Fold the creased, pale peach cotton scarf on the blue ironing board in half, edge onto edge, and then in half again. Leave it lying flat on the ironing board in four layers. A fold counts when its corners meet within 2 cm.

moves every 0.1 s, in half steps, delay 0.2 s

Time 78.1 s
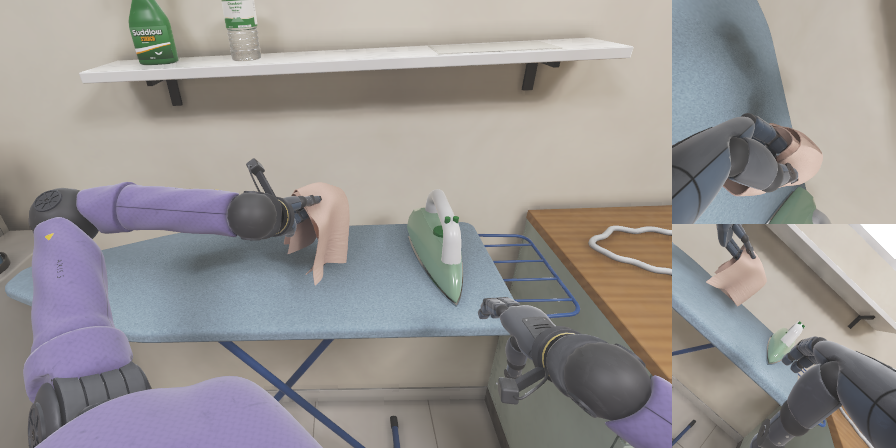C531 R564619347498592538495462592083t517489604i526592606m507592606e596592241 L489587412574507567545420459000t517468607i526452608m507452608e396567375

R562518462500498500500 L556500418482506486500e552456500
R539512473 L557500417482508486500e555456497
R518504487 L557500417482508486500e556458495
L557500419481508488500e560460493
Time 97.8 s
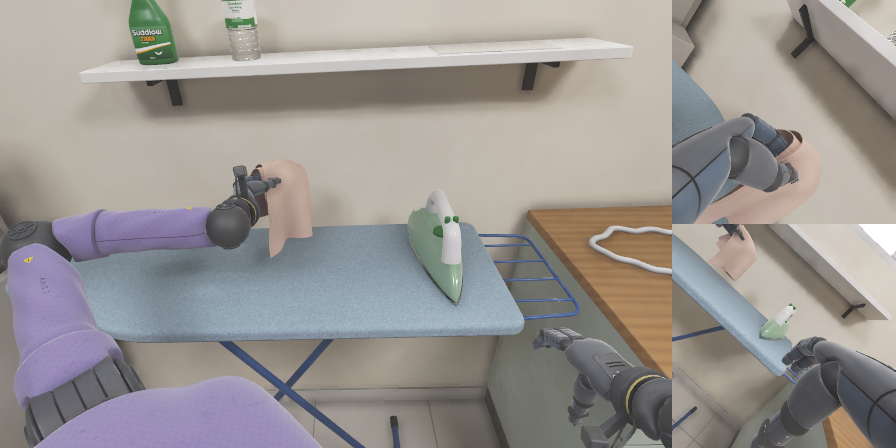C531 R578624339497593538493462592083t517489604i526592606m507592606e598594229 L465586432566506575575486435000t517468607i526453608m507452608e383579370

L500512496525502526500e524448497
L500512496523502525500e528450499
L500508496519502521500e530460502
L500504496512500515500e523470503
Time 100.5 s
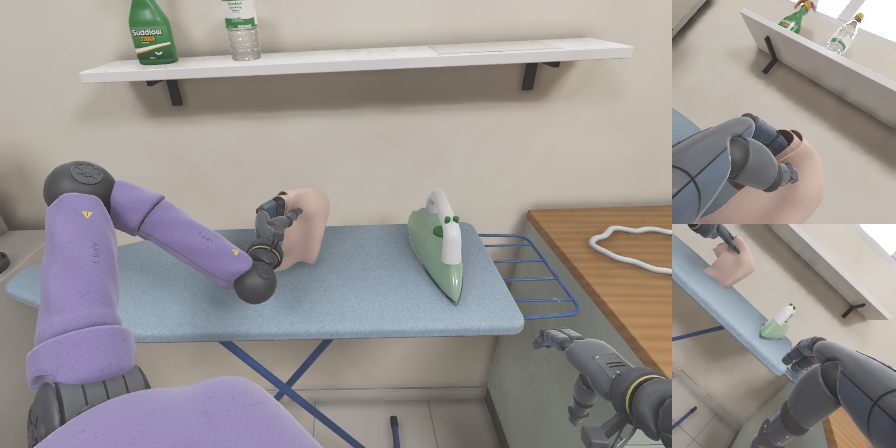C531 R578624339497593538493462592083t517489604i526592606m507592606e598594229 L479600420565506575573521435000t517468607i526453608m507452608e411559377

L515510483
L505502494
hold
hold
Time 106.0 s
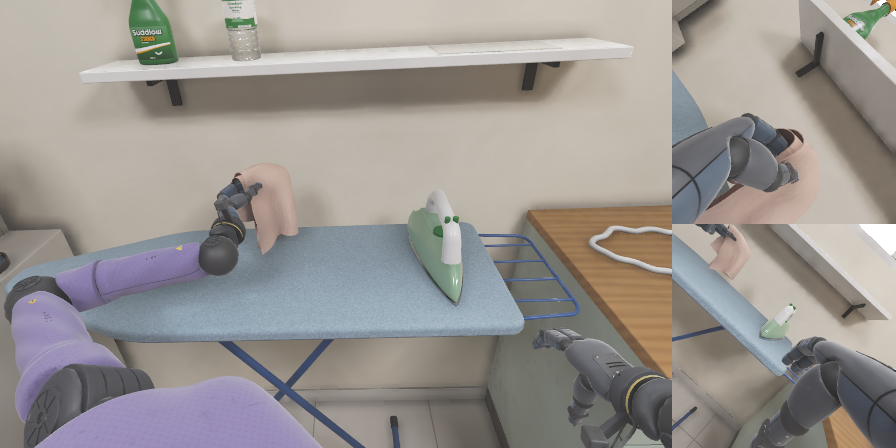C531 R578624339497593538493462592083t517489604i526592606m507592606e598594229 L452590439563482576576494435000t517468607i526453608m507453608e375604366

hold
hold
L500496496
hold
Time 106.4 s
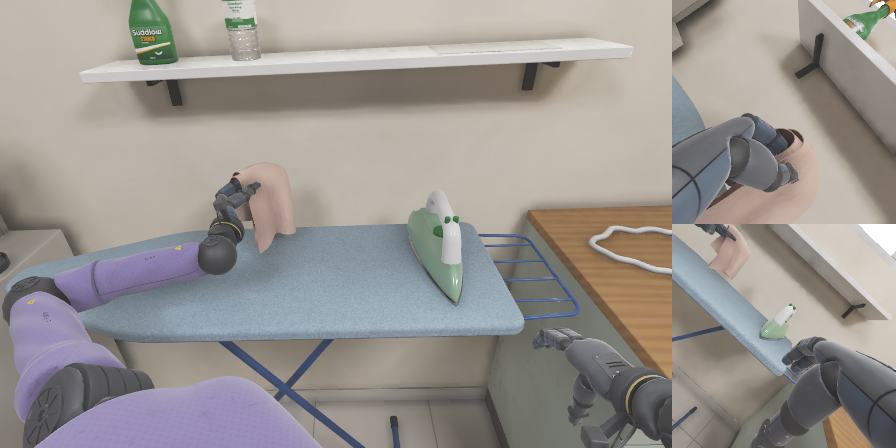C531 R578624339497593538493462592083t517489604i526592606m507592606e598594229 L451590439563482576576493436000t517468607i526453608m507453608e375604366

hold
hold
hold
hold
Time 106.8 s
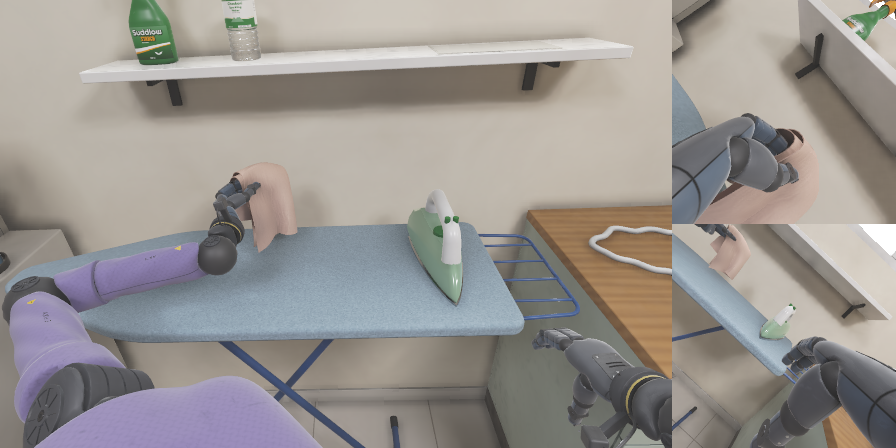C531 R578624339497593538493462592083t517489604i526592606m507592606e598594229 L452590439563482576576493436000t517468607i526453608m507453608e375604366

hold
hold
hold
hold
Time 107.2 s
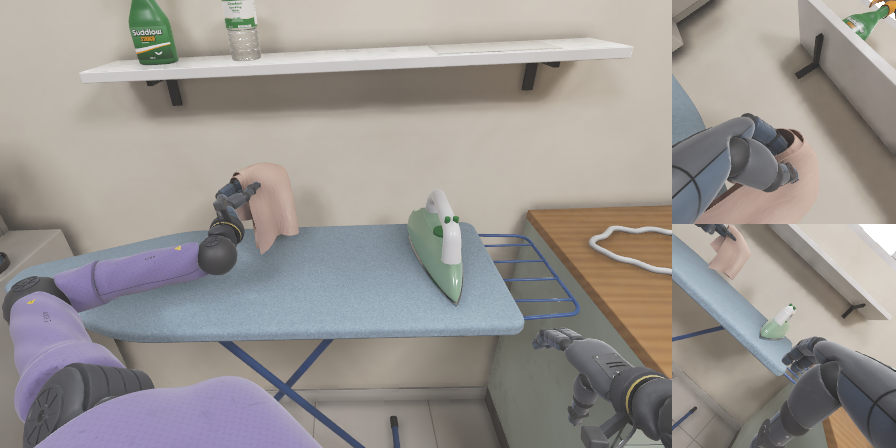C531 R578624339497593538493462592083t517489604i526592606m507592606e598594229 L452590439563482576576493436000t517468607i526453608m507453608e375604366

hold
hold
hold
hold
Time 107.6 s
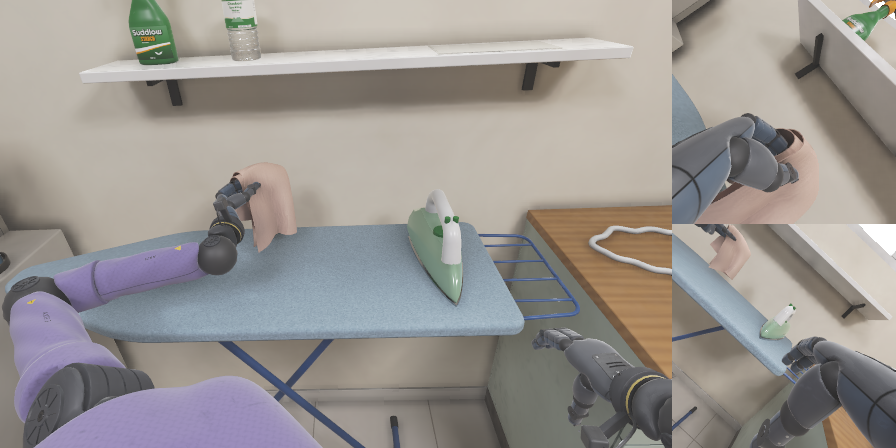C531 R578624339497593538493462592083t517489604i526592606m507592606e598594229 L452590439563482576576493436000t517468607i526453608m507453608e375604366

hold
hold
hold
hold
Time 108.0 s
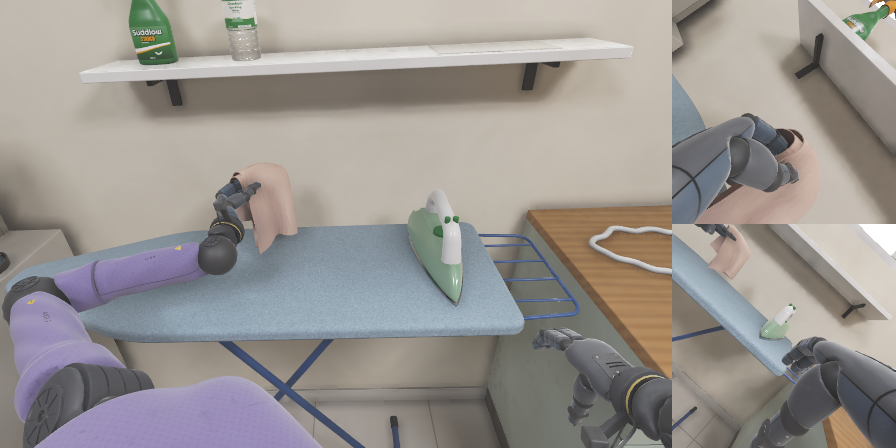C531 R578624339497593538493462592083t517489604i526592606m507592606e598594229 L452590439563482576576493436000t517468607i526453608m507453608e375604366

hold
L499504497
L504512493
L528526476
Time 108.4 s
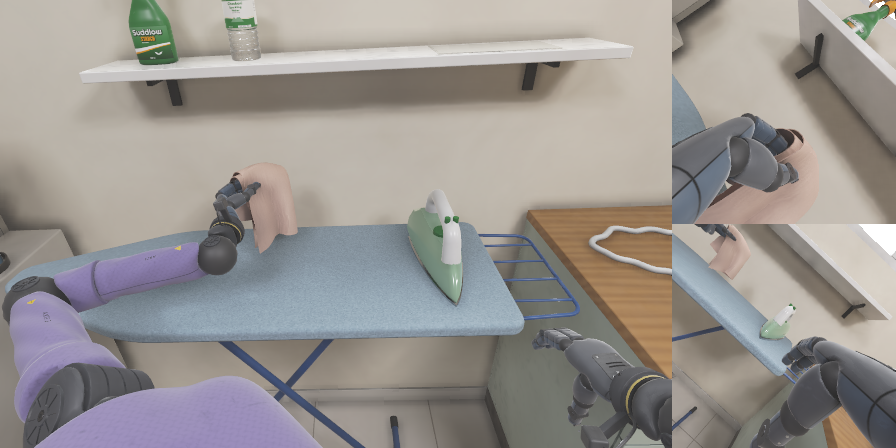C531 R578624339497593538493462592083t517489604i526592606m507592606e598594229 L452591439563482576576493436000t517468607i526453608m507453608e375604366

L552534455
L549534453495502493500
L531526462488504485500
L514514473482504477500
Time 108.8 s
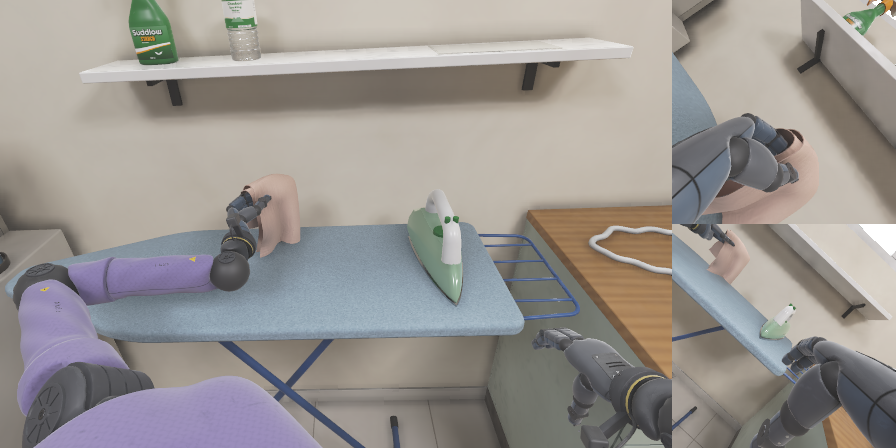C531 R578624339497593538493462592083t517489604i526592606m507592606e598594229 L460599432563482576575489435000t517468607i526453608m507453608e380599371

L506506480480506474500
L501502485476508472500
L500500487476508472500
L501498489481506476500
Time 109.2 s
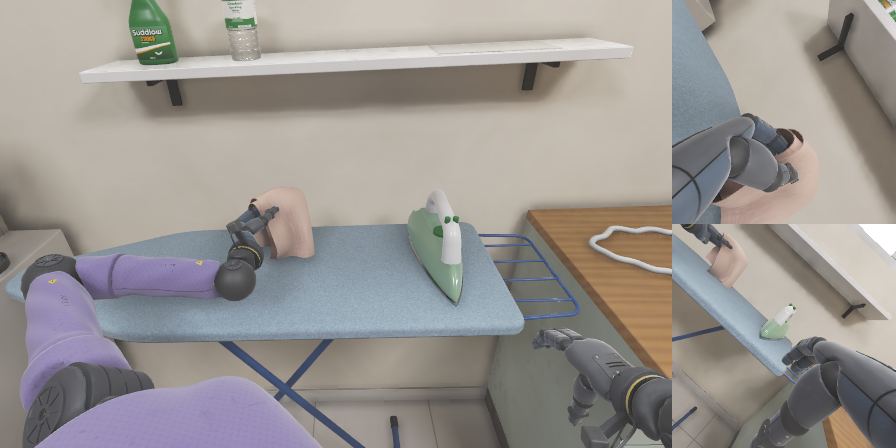C531 R578624339497593538493462592083t517489604i526592606m507592606e598594229 L462601428562482576569467435000t517468607i526453608m507453608e381599371

L501496494485504481500
L500496496492502489500
hold
hold
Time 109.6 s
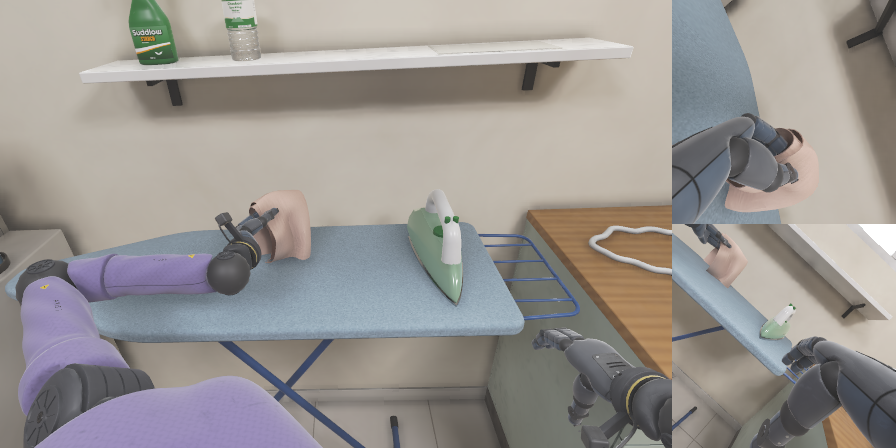C531 R578624339497593538493462592083t517489604i526592606m507592606e598594229 L462601427562482576561451438000t517468607i526453608m507453608e379600370

hold
hold
hold
hold
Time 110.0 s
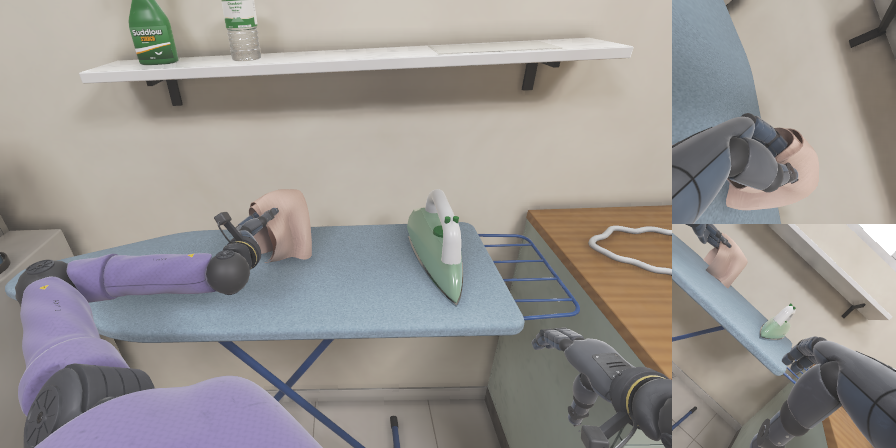C531 R578624339497593538493462592083t517489604i526592606m507592606e598594229 L462601427562482576561451438000t517468607i526453608m507453608e379600370

hold
hold
hold
hold
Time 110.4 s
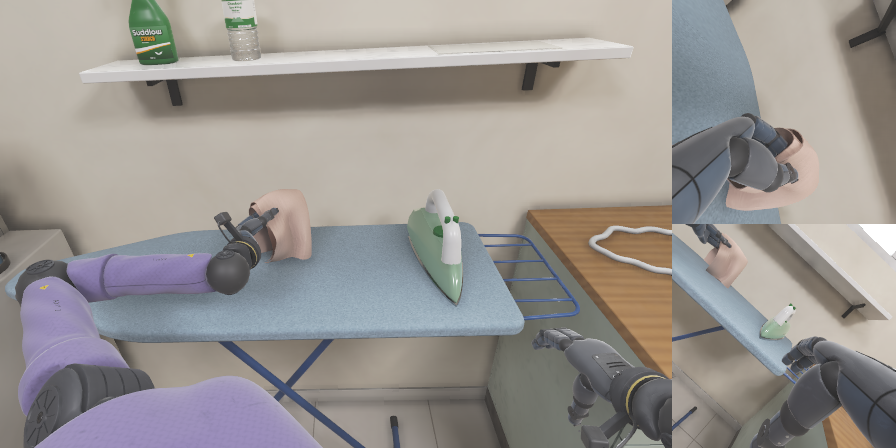C531 R578624339497593538493462592083t517489604i526592606m507592606e598594229 L462601427562482576561451438000t517468607i526453608m507453608e379600370

hold
hold
hold
hold
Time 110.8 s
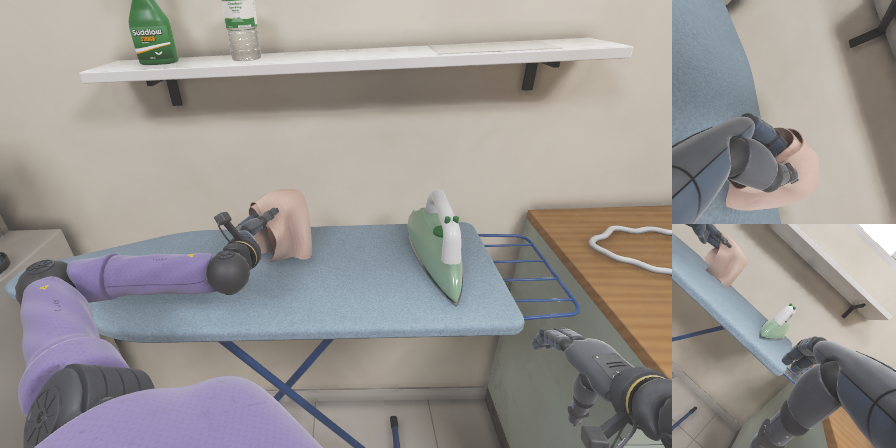C531 R578624339497593538493462592083t517489604i526592606m507592606e598594229 L462601427562482576561451438000t517468607i526453608m507453608e379600370

hold
hold
hold
hold
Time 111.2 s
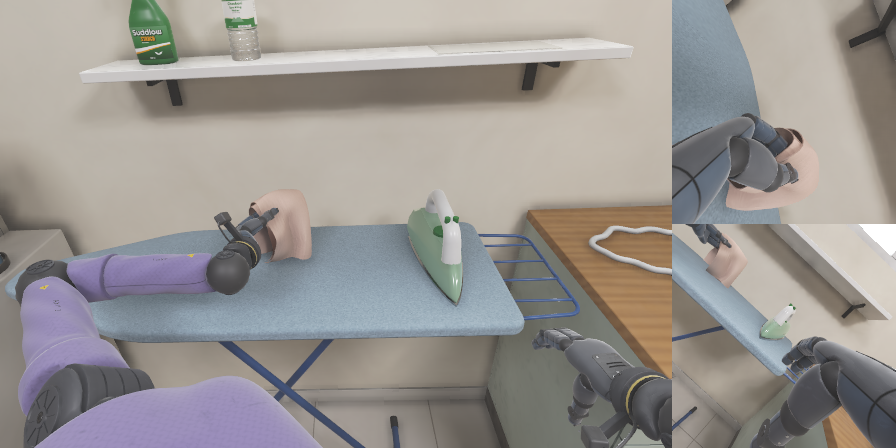C531 R578624339497593538493462592083t517489604i526592606m507592606e598594229 L462601427562482576561451438000t517468607i526453608m507453608e379600370

hold
hold
hold
hold
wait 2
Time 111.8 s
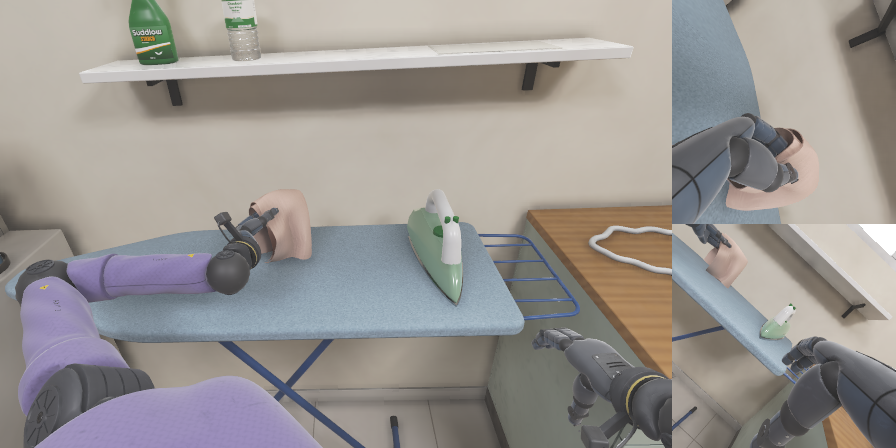C531 R578624339497593538493462592083t517489604i526592606m507592606e598594229 L462601427562482576561451438000t517468607i526453608m507453608e379600370

L506498488495502493500
L515498479490504488500
L520496474489504486500
L517498475489502487500
L513498480490502488500
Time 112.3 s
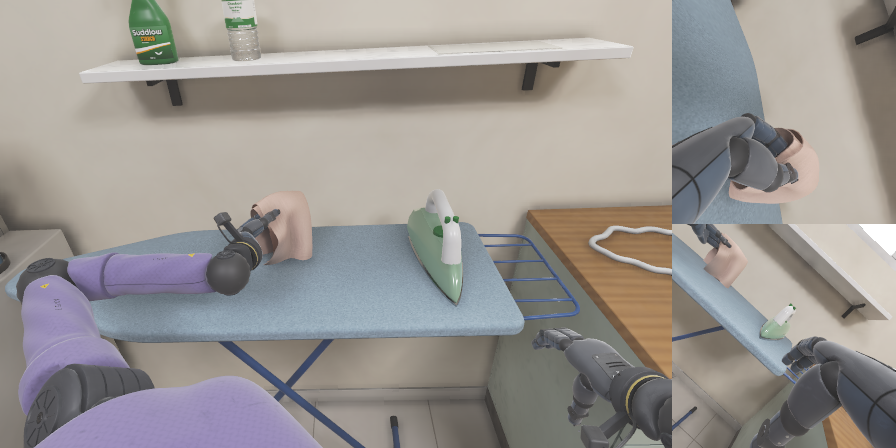C531 R578624339497593538493462592083t517489604i526592606m507592606e598594229 L465601424562482576557443440000t517468607i526453608m507453608e381598371

L510498485493502492500
hold
hold
hold
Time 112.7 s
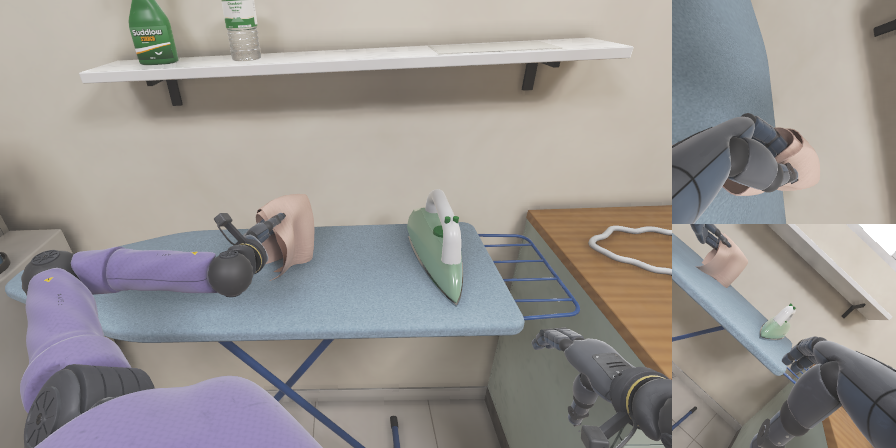C531 R578624339497593538493462592083t517489604i526592606m507592606e598594229 L467601421562482576552437443000t517468607i526453608m507453608e382596373

hold
hold
hold
hold
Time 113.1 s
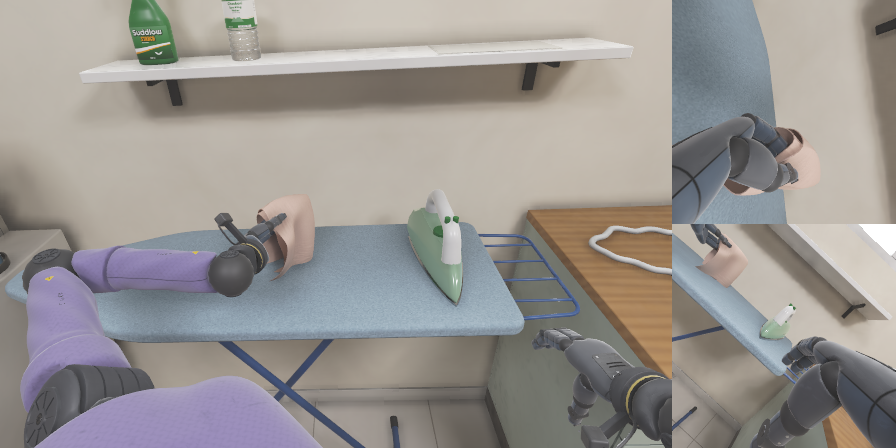C531 R578624339497593538493462592083t517489604i526592606m507592606e598594229 L467601421562482576552437443000t517468607i526453608m507453608e382596373

hold
hold
L513504484505500512500
L525510473509498522500
L532512469510496528500
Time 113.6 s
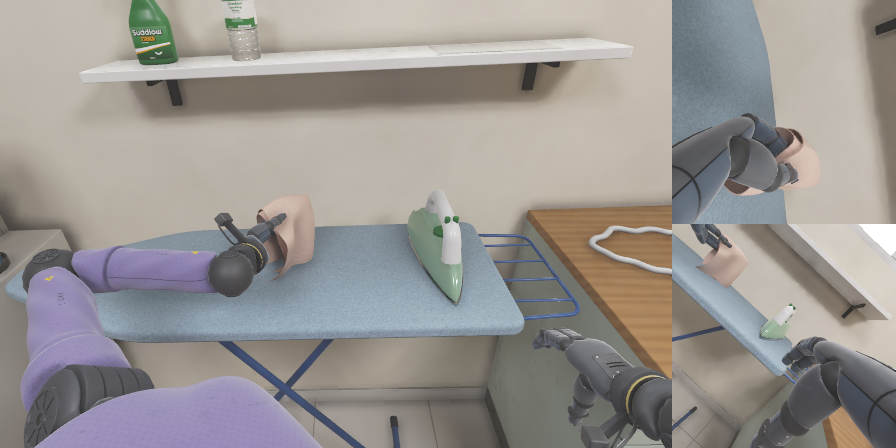C531 R578624339497593538493462592083t517489604i526592606m507592606e598594229 L468602420563483576554439442000t517468607i526453608m507453608e384594374

L531514471509496530500
L524510474510496525500e557468529
L516506481507496517500e544478520
L508502488503498508500
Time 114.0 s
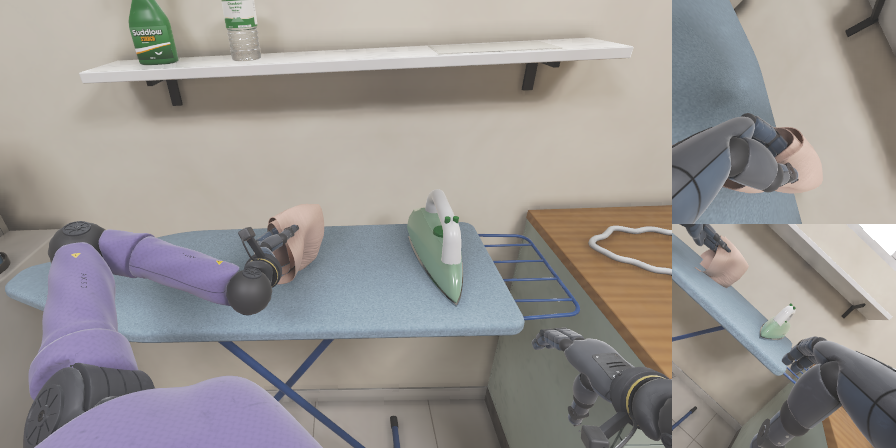C531 R578624339497593538493462592083t517489604i526592606m507592606e598594229 L475606414563491577567458440000t517468607i526453608m507452608e395586380

hold
hold
hold
hold
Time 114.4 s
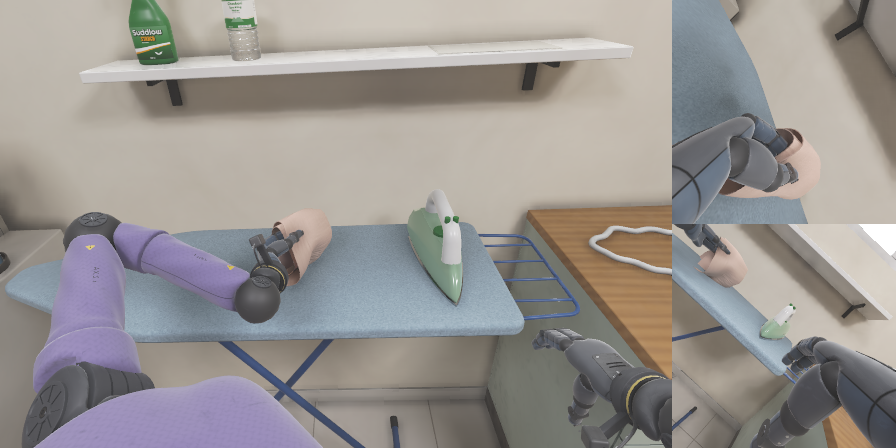C531 R578624339497593538493462592083t517489604i526592606m507592606e598594229 L475606413563492577569459440000t517468607i526453608m507452608e398584381

hold
hold
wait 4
L515508483495500509500
L533518467492500516500
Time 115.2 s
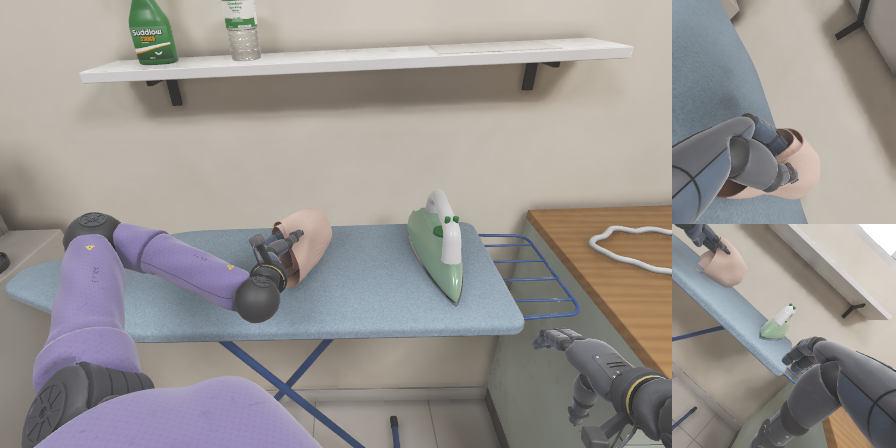C531 R578624339497593538493462592083t517489604i526592606m507592606e598594229 L475606413563492577569459440000t517468607i526453608m507452608e398584381

L543522459490500520500
L541522460488500519500
L533516467490500515500e573464506
L522510475494500511500e558466501
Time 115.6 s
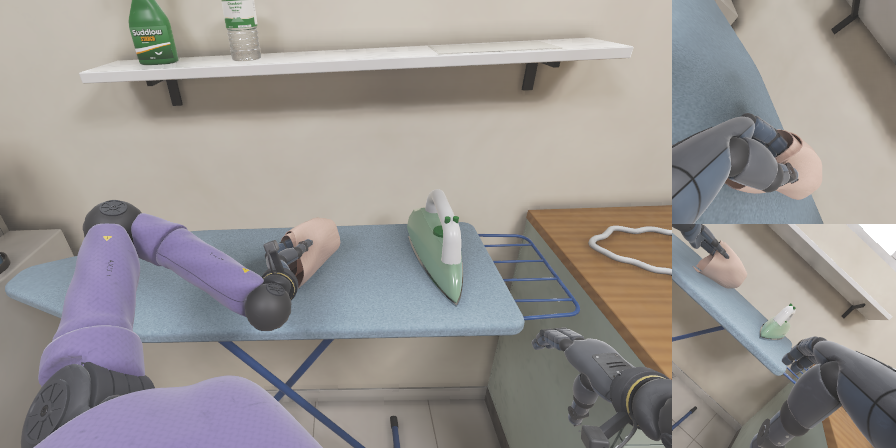C531 R578624339497593538493462592083t517489604i526592606m507592606e598594229 L483612406564506577573464442000t517468607i526452608m507452608e413577385

L512504486e534478500
L501500494499500502500
hold
L498496499
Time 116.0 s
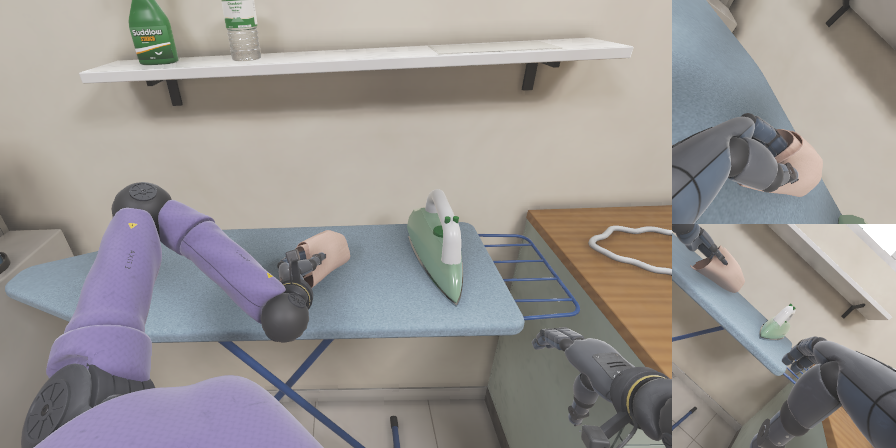C531 R578624339497593538493462592083t517489604i526592606m507592606e598594229 L486614403563511577575466443000t517468607i526452608m507452608e420572385

hold
hold
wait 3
Re498476504
Re495454504
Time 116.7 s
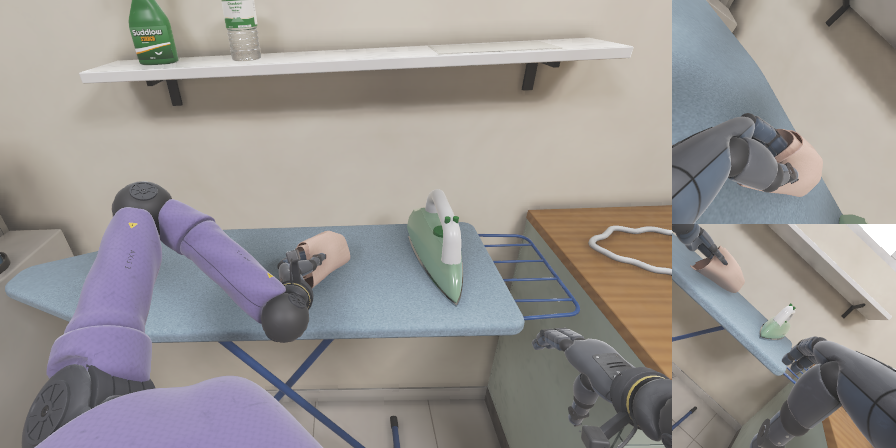C531 R578624339497593538493462592083t517489604i526592606m507592606e598594229 L486614403563512577575466443000t517468607i526452608m507452608e420572385

Re494448503
Re492452507
Re490454511
Re487450511
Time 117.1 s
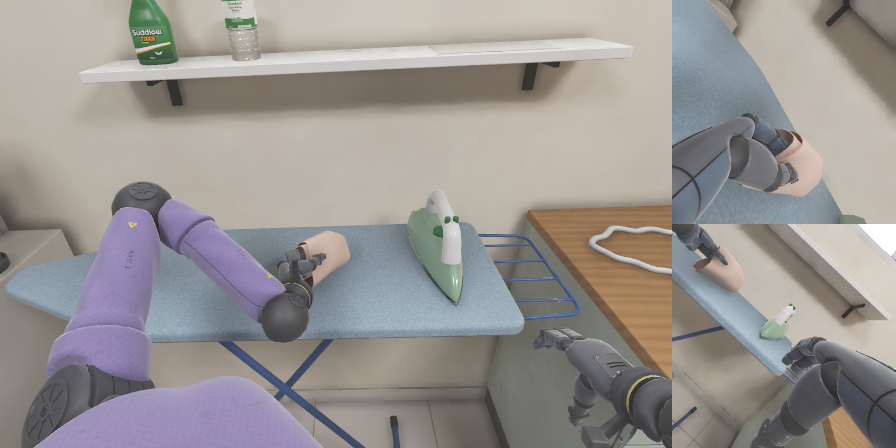C531 R578624339497592538493462592083t517489604i526592606m507592606e597583229 L486614403563512577575466443000t517468607i526452608m507452608e420572385

R499498497e486448511
Re485450515
Re481452515
Re480454517
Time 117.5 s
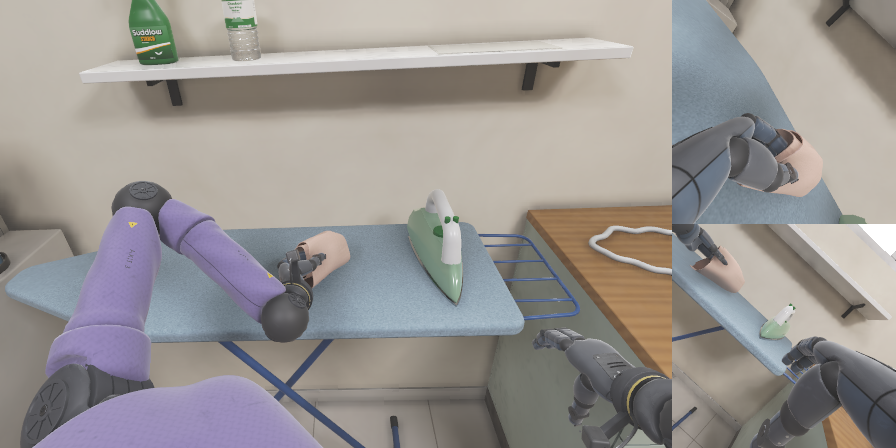C531 R578624339497592538493462592083t517489604i526592606m507592606e594573231 L486614403563512577575466443000t517468607i526452608m507452608e420572385

Re481462519
Re482466518
R499500497e483470516
Re485476517
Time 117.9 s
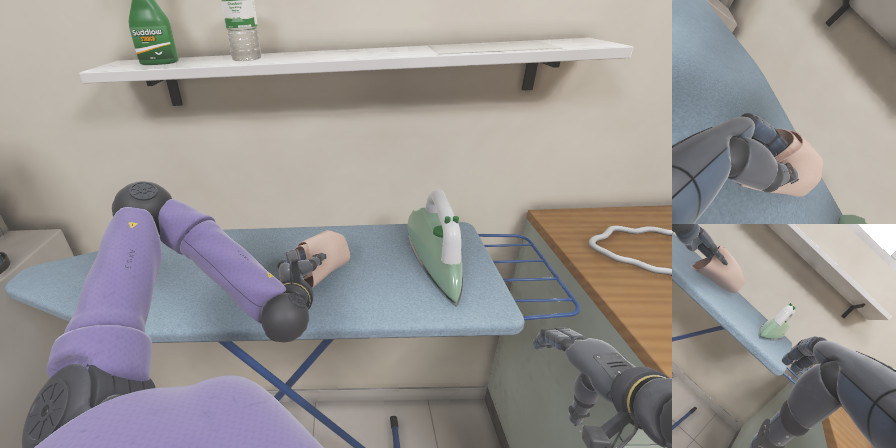C531 R578624339497592538493462592083t517489604i526592606m507592606e590564233 L486613403563512577575466443000t517468607i526452608m507452608e420572385

hold
Re488484514
hold
hold
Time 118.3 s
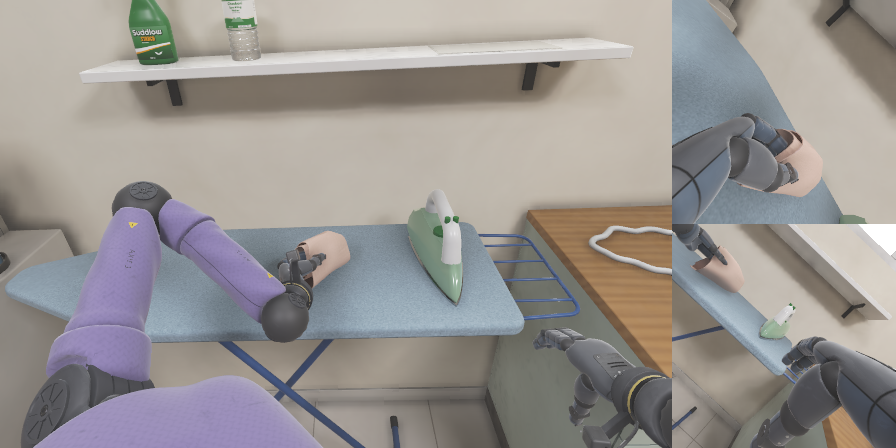C531 R578624339496592538493462592083t517489604i526592606m507592606e588560235 L486614403563512577575466443000t517468607i526452608m507452608e420572385

R479464519500496500500 L506504492503500506500e527488500
R460432538503492499500 L515512485506502514500e550480499
R450416549503490499500e421422558 L517516484507502517500e560482497
R453420548502490501500e416432558 L517516484507502517500
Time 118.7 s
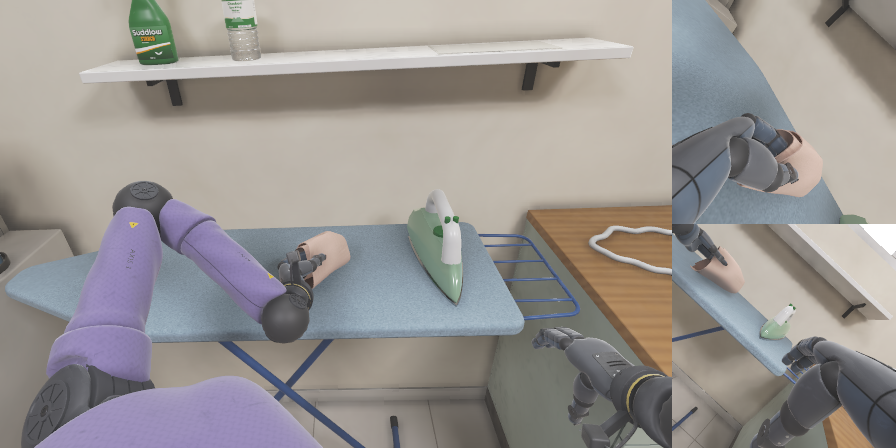C531 R574617344495592539490461592083t517489604i526592606m507592606e581552240 L488615402563513577576471442000t517468607i526452608m507452608e425570384

R453416548502488501500e417444552 L518516482505502516500
R451414547503488499500e431462543 L518516482505502516500
R451418547502490501500e444478539 L518516482507504517500
R451418547504490502500e456488538 L517512484507504517500
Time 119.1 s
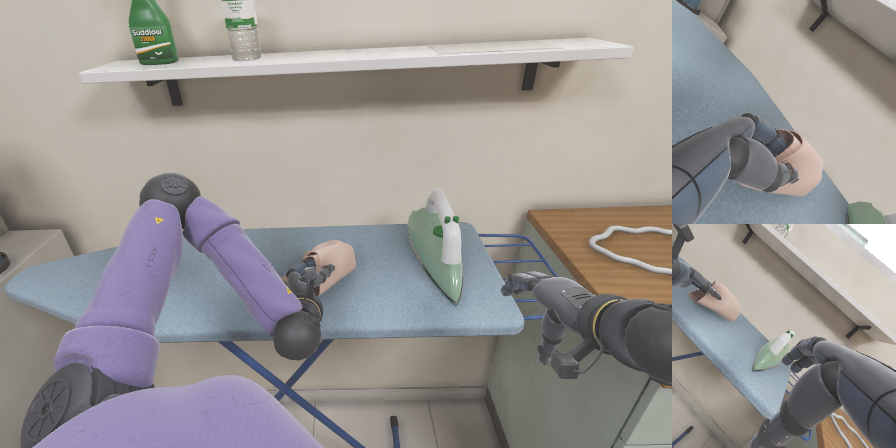C531 R564600354492592539482460590083t517489604i526592606m507592606e564539250 L492620398562518576578483440000t517468607i526452608m507452608e436569384

R452418545504490502500e460496538 L510506489503502511500
R452418545502490501500e464502540 L503500495e515498497
R453418548502490501500e466508543
R454418546504488502500e474516545
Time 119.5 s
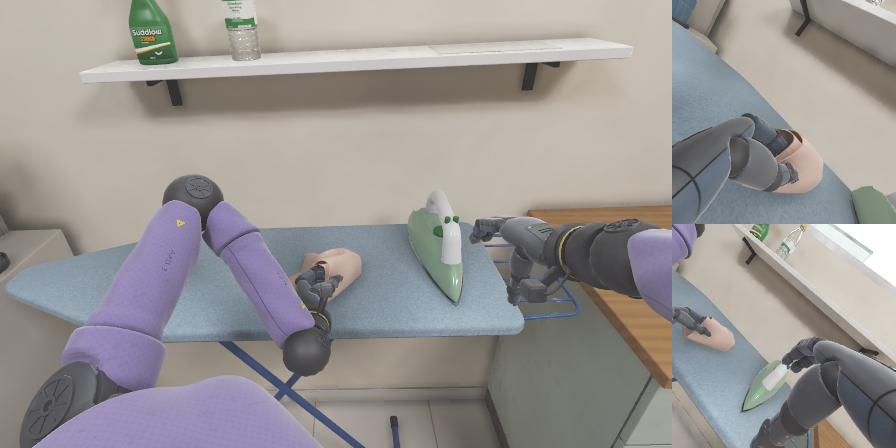C531 R554582365489591539475459588083t517489604i526592606m507592606e554537257 L494622397562521576578492438000t517468607i526452608m507452608e442569384

R462436534504490502500e486522540
R475454523502494501500e492520532
R487472511e497514519
L499496497
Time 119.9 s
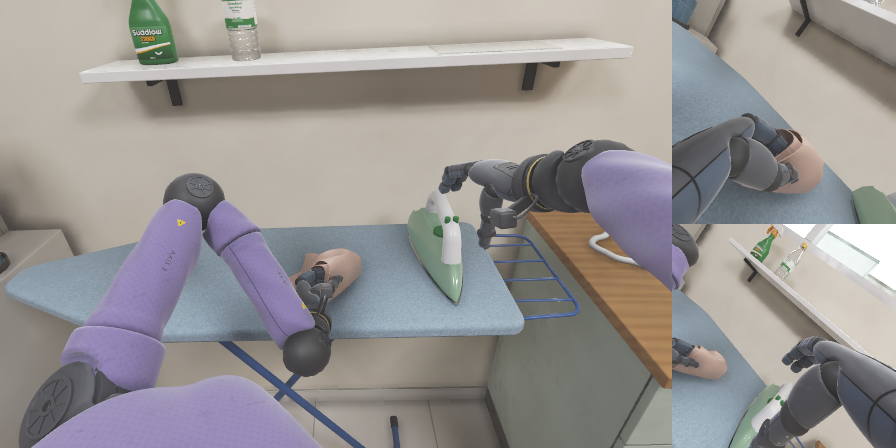C531 R547570373486591540470458586083t517489604i526592606m507592606e549539265 L494622397562521576578491438000t517468607i526452608m507452608e442569383

hold
R500498496
hold
hold
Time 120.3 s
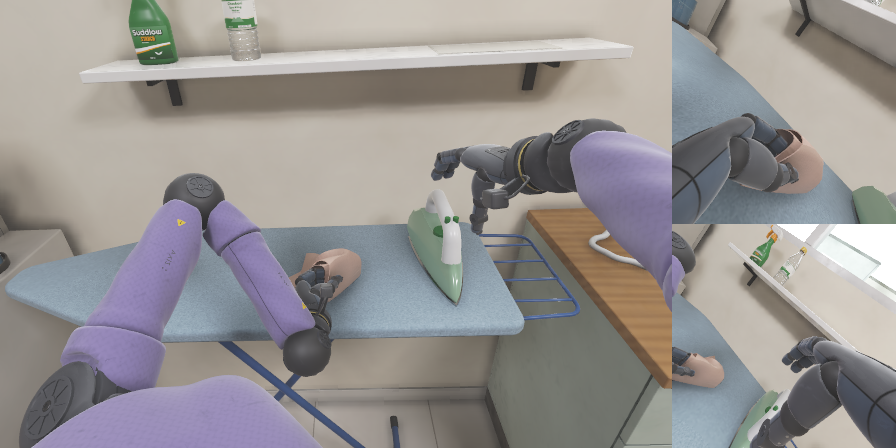C531 R546568374485591540470458585083t517489604i526592606m507592606e549540265 L494622397562520576578491438000t517468607i526452608m507452608e442569383

L500496496
R501496494 L502498496
L502498496
hold
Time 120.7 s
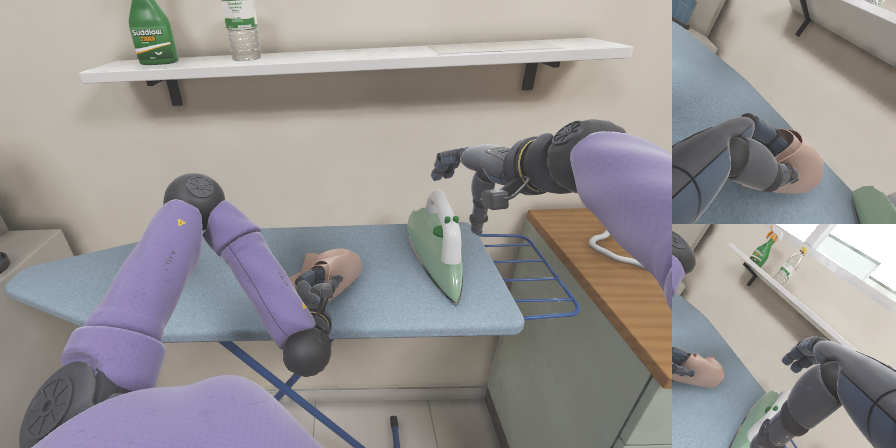C531 R546568374485591540470458585083t517489604i526592606m507592606e549539265 L494622397562520576578491438000t517468607i526452608m507452608e442569383

hold
L505508491494498495500
L511518488489496490500
L516520486487496486500
L520514483489496487500
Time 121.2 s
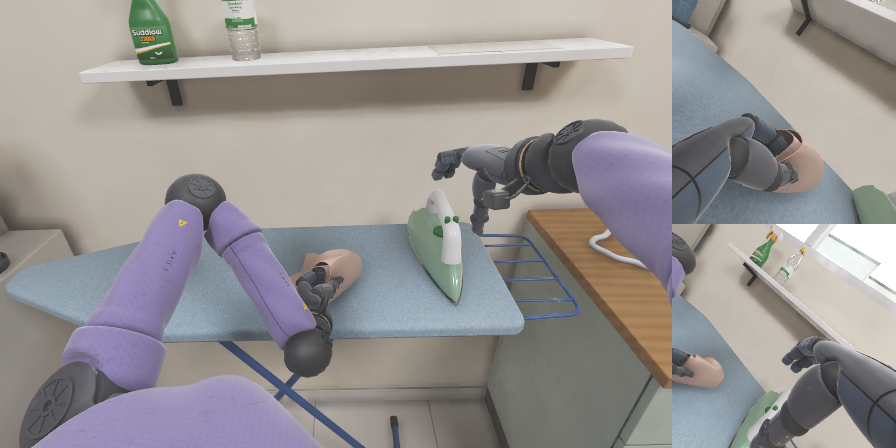C531 R546567374485591540470458585083t517489604i526592606m507592606e549539265 L495623396562521576578488439000t517468607i526452608m507452608e444571384

L523508482489498487500
L525502482490498488500
L522500484491498491500
L515500488495498493500
